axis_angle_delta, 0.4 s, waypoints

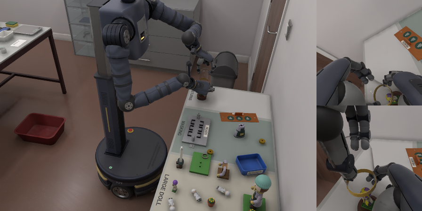R 463 43 68, -5 67 -74, 100 8 1, 67, tips 15 5 124, 24 87 125, 6 88 125, -10 40 63, -22 40 56. L 462 47 178, 0 0 -100, -96 -28 0, 43, tips 15 -17 124, 24 -74 125, 6 -76 126, -10 -42 56, -22 -41 51. Base. Camera 584 -1325 986, -22 76 -61, 96 28 0

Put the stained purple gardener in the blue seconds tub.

right position: 0.0 0.0 1.7; rotation: -0.99 0.14 -0.02 2.4; gripper: 6.7; thumb: 0.0 0.0 0.0; middle: 0.0 0.0 0.0; ring: 0.0 0.0 0.2; little: 0.0 0.0 0.3
left position: 0.0 0.0 0.0; gripper: 2.8; thumb: 0.2 -2.8 -0.7; index: -0.2 1.4 -0.3; middle: 0.0 1.5 -0.4; ring: 0.0 0.0 0.1; little: 0.1 0.1 0.1
base: 0.0 0.0 0.0
